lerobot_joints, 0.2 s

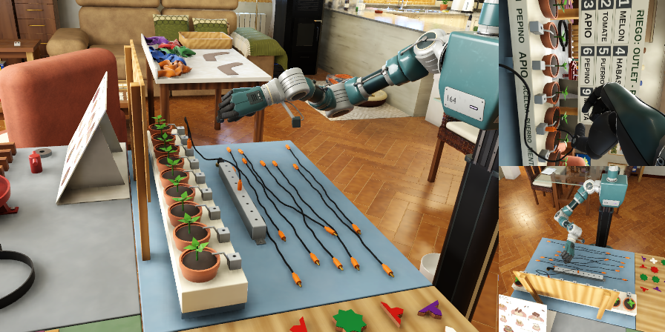R joints 37 41 -33 106 5 -65 -5, 665 -268 1011, 51 -60 -62, 84 51 19, 10, tips 17 29 106, 17 65 108, 7 43 73, -10 41 64, -22 39 58. Torso joints 715. Base. Camera 998 841 1414, -32 -85 -42, -94 33 5
{"j1.pos": 36.8, "j2.pos": 41.3, "j3.pos": -32.6, "j4.pos": 105.7, "j5.pos": 5.4, "j6.pos": -64.7, "j7.pos": -5.1, "grip.pos": 10, "thumb_x.pos": 16.8, "thumb_y.pos": 29.3, "thumb_z.pos": 106.1, "index_x.pos": 17.4, "index_y.pos": 65.1, "index_z.pos": 108.2, "middle_x.pos": 6.6, "middle_y.pos": 43.5, "middle_z.pos": 73.3, "ring_x.pos": -9.8, "ring_y.pos": 41.2, "ring_z.pos": 64.3, "little_x.pos": -21.7, "little_y.pos": 39.3, "little_z.pos": 58.3, "t1.pos": 715.4, "forward.pos": 0.0, "left.pos": 0.0, "turn_left.pos": 0.0}

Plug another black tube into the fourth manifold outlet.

{"j1.pos": 34.9, "j2.pos": 37.6, "j3.pos": -30.8, "j4.pos": 112.2, "j5.pos": 6.5, "j6.pos": -74.7, "j7.pos": 0.9, "grip.pos": 10, "thumb_x.pos": 17.7, "thumb_y.pos": 29.3, "thumb_z.pos": 106.0, "index_x.pos": 17.4, "index_y.pos": 64.3, "index_z.pos": 108.3, "middle_x.pos": 6.5, "middle_y.pos": 43.5, "middle_z.pos": 73.6, "ring_x.pos": -9.8, "ring_y.pos": 40.9, "ring_z.pos": 64.4, "little_x.pos": -21.4, "little_y.pos": 39.6, "little_z.pos": 59.2, "t1.pos": 715.5, "forward.pos": -0.1, "left.pos": 0.0, "turn_left.pos": 0.0}
